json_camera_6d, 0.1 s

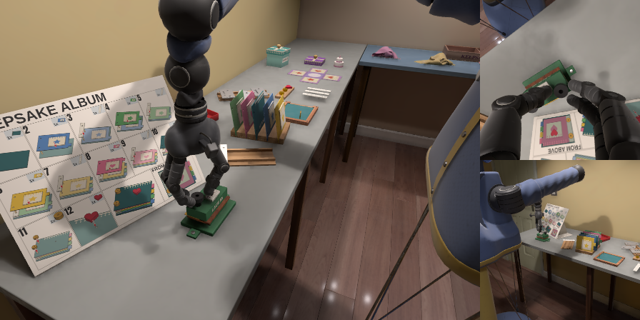R -92 69 662, -1 84 54, -86 27 -43, 27, tips 0 -26 176, 15 24 178, -15 24 178. Base. Camera 509, 1 -84 -54
{"arm": {"position": [-0.092, 0.069, 0.662], "rotation": [0.507, 0.469, -0.723, -0.862, 0.267, -0.431], "gripper": 0.027, "thumb": [0.000, -0.026, 0.176], "index": [0.015, 0.024, 0.178], "middle": [-0.015, 0.024, 0.178]}, "base": [0.000, 0.000, 0.000]}

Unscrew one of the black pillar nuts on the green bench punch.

{"arm": {"position": [-0.092, 0.070, 0.662], "rotation": [0.164, 0.531, -0.831, -0.986, 0.082, -0.142], "gripper": 0.020, "thumb": [0.000, -0.022, 0.176], "index": [0.015, 0.020, 0.178], "middle": [-0.015, 0.020, 0.178]}, "base": [0.000, 0.000, 0.000]}
